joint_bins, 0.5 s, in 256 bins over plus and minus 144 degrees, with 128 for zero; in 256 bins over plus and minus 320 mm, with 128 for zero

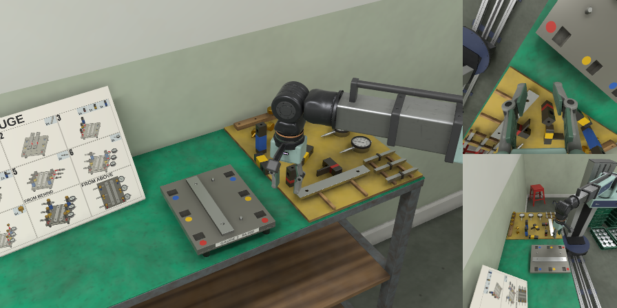R joints 50 89 91 91 0 -88 91, 467 -490 91, 1 0 -100, 63 -77 1, 42. Torso joints 702. Base. Camera 1013 339 926, -35 -72 -60, -89 45 -3

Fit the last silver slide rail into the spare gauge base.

137 128 119 119 128 128 144 111 128 128 128 128
